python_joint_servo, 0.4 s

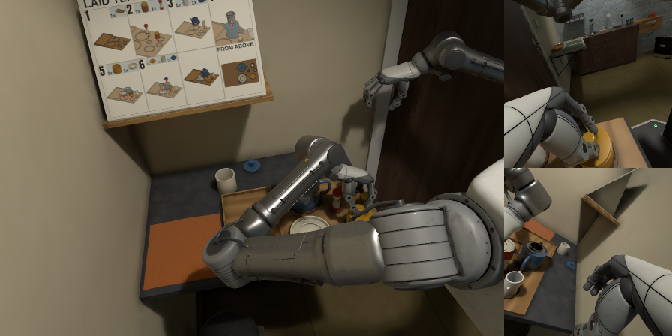R joints 54 48 -40 106 82 -58 -9, 674 -93 1111, 10 22 -97, 39 89 24, 55, tips 13 15 134, 25 86 135, 7 87 136, -11 87 131. L joints 34 47 -41 126 90 -77 -11, 422 94 968, -34 -2 -94, -5 100 -1, 13, tips 16 -34 134, 25 -60 135, 6 -66 135, -11 -46 61. Torso joints 815. Base. Camera -147 487 1744, 73 -13 -67, -27 -96 -11
right.servo_j([0.941, 0.843, -0.695, 1.857, 1.436, -1.021, -0.160])
right.gripper.move(0.055)
right.move_thumb(0.013, 0.015, 0.134)
right.move_index(0.025, 0.086, 0.135)
right.move_middle(0.007, 0.087, 0.136)
right.move_ring(-0.011, 0.087, 0.131)
left.servo_j([0.601, 0.812, -0.722, 2.204, 1.568, -1.337, -0.200])
left.gripper.move(0.013)
left.move_thumb(0.016, -0.034, 0.134)
left.move_index(0.025, -0.060, 0.135)
left.move_middle(0.006, -0.066, 0.135)
left.move_ring(-0.011, -0.046, 0.061)
torso.move(0.815)
base.move(0.000, 0.000, 0.000)

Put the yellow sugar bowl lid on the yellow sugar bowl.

right.move_thumb(0.012, 0.015, 0.134)
right.move_middle(0.006, 0.087, 0.136)
left.gripper.move(0.015)
left.move_thumb(0.016, -0.033, 0.134)
left.move_index(0.026, -0.062, 0.135)
left.move_middle(0.006, -0.068, 0.135)
left.move_ring(-0.011, -0.046, 0.060)
